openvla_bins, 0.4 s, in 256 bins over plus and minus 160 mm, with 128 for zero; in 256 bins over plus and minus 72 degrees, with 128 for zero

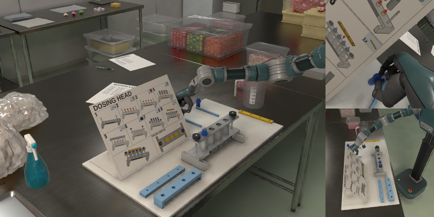R 88 19 1676, 1 89 45, -89 -20 42, 5, tips 18 32 106, 19 60 109, 7 43 66, -10 40 59, -21 40 53. Base. Camera 861, -1 -89 -45

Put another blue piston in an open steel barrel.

181 117 83 128 123 126 0 128 128 128 128 128 128 128 129 126 128 129 127 128 129 127 128 128 128
